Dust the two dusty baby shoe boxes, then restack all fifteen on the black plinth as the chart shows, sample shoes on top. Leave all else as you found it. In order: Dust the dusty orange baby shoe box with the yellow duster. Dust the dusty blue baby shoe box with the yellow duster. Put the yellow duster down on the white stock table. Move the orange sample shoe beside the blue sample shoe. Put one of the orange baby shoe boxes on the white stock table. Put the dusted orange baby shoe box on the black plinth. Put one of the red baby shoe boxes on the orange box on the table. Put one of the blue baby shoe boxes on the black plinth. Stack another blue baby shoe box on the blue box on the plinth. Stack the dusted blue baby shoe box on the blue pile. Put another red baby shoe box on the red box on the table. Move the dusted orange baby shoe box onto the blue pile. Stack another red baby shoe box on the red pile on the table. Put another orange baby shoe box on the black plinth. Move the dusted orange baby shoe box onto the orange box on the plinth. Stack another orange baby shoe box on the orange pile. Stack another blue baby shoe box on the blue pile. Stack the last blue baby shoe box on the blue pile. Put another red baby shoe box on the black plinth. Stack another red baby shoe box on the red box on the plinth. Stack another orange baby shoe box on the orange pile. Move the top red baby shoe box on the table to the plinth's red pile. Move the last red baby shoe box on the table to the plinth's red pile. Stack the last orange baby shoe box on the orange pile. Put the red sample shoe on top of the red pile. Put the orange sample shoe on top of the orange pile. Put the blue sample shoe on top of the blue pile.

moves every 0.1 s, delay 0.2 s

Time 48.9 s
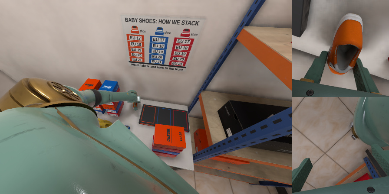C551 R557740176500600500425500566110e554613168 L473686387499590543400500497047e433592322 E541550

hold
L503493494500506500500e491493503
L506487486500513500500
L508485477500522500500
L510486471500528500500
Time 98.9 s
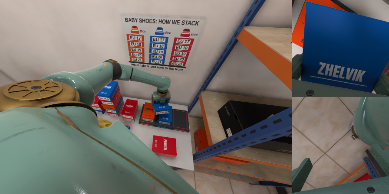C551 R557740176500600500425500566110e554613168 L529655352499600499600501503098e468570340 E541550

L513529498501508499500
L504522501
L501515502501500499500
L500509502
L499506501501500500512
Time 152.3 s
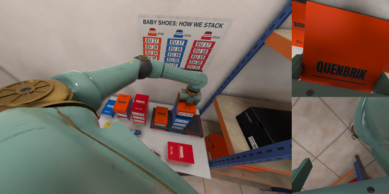C551 R557740176500600500425500566110e553613168 L559634341500600500598500480098e489558337 E541550

L445505510
L447511509
L460527507
L476543504
L489553502
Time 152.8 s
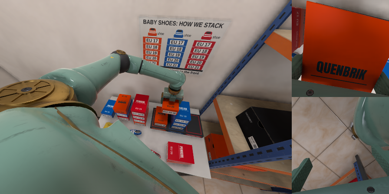C551 R557740176500600500425500566110e554613168 L534638346500600500598500480098e466559344 E541550

L497554501e510527488
L500548500e513524487
L501538499e511521488
L500526499e507515491
L500516500
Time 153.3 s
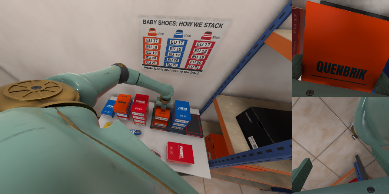C551 R557740176500600500425500566110e553613168 L530665346499600499598501480098e470573338 E541550

L500509501
L501506500501500499512
hold
L500500499500500500500
hold
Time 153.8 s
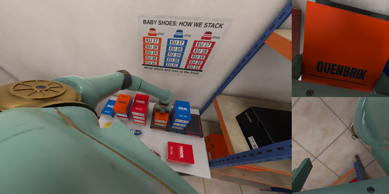C551 R557740176500600500425500566110e554613168 L530672347500600500598500480109e471576336 E541550

L500500500
hold
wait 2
L500492500
L500482500
L500469500
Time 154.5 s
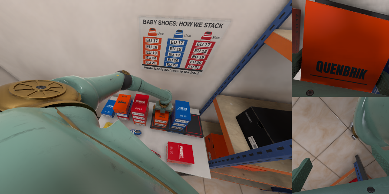C551 R557740176500600500425500566110e554613168 L530672346500600500598500480110e471576336 E541550

L499459500
L496451501
L493448501
L490448502e482469512
L485450504e479468511
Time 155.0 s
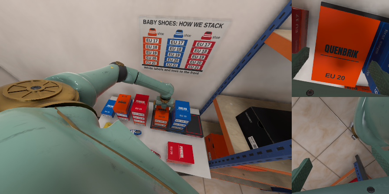C551 R557740176500600500425500566110e553613168 L529652347501600501598500480110e463564343 E541550

L473460507
L461472510
L453486512
L449495513
L448499512
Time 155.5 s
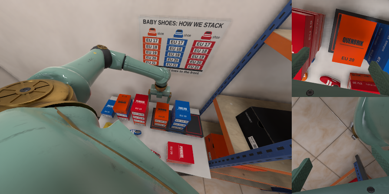C551 R557740176500600500425500566110e554613168 L513631351501600501598499480110e445552346 E541550

L448499512
L449500513
L448501513
L448500513
L448500513
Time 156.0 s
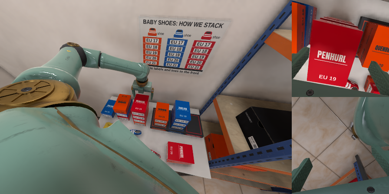C551 R557740176500600500425500566110e554613168 L488631357501600500598500480110e421548340 E541550

L448501513
L450503513
L455514511
L463525509
L477531506
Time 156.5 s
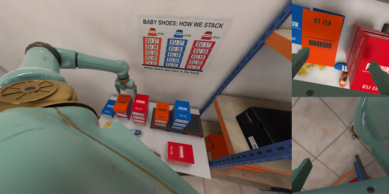C551 R557740176500600500425500566110e554613168 L461632364500600500598500480110e405544330 E541550

L490529503
L498518500
L500506499
hold
hold
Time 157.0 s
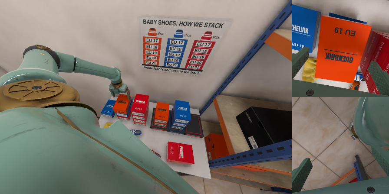C551 R557740176500600500425500566110e553613167 L452645366500600500598500480110e406547331 E541550

L500510495500499500500
L499521491500498500500
L499530492500498500500e511508507
L499533495501498500500
L500529498
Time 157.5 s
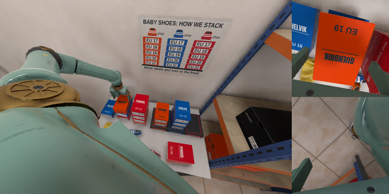C551 R557740176500600500425500566110e554613168 L452651363500600500598500482110e409549332 E541550

L500522499500500500500
L500514500
L500509500
L500506500
L500504500
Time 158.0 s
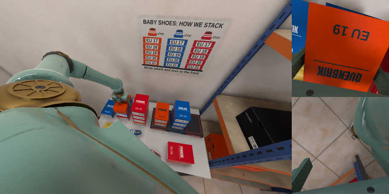C551 R557740176500600500425500566110e554613168 L452664363500600500599500483110e414555335 E541550

hold
hold
L500500499500500500491
hold
hold
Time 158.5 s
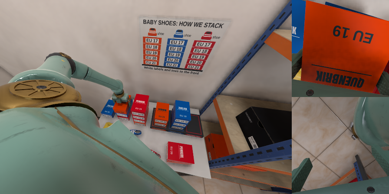C551 R557740176500600500425500566110e554613168 L452665362500600500599500483110e415555335 E541550

L500499500500500500493
hold
hold
hold
L501494500
L501489500
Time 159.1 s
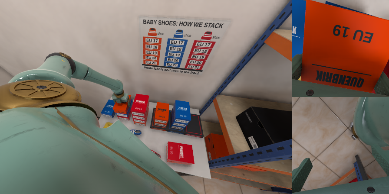C551 R557740176500600500425500566110e554613168 L452665362500600500599500483098e415555335 E541550

L500484500
L499482500
L500484500
L500487500
hold
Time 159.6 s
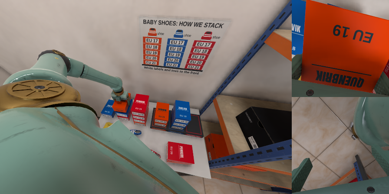C551 R557740176500600500425500566110e554613168 L452657362500600500599500483098e411551333 E541550

L500497500
hold
hold
L501487500500498500500
L503472499500497500500
L505457498500495500500
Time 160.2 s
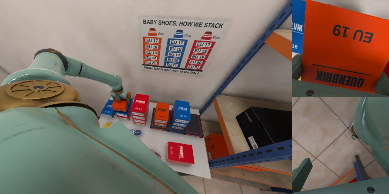C551 R557740176500600500425500566110e554613168 L452654362500600500599500484098e409550332 E541550

L507448498500492500500
L513449497499485500500
L519456496499478500500
L525474495499472501500
L528490494499468501500
